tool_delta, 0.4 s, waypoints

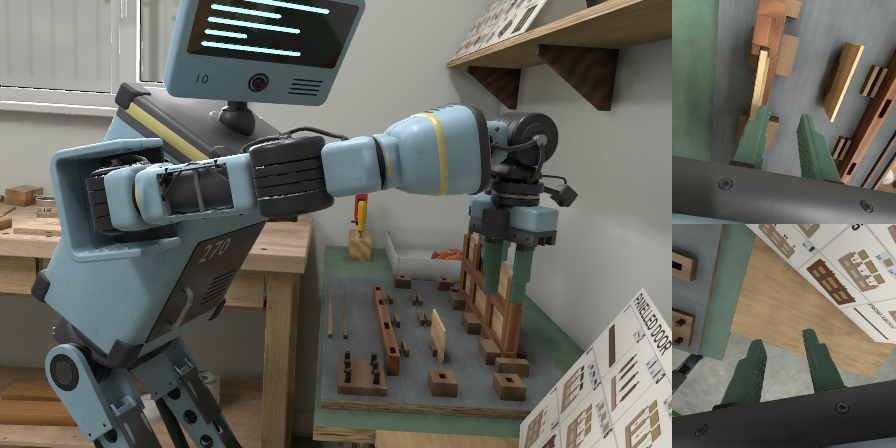R 248 233 827, 0 100 0, 57 0 -82, 35. L 340 272 1229, 1 100 0, -100 1 0, 27. Base. Camera 504, 1 18 98, 100 -6 0

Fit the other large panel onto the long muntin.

R500500500500500500500 L510601620500500500500 B500500500
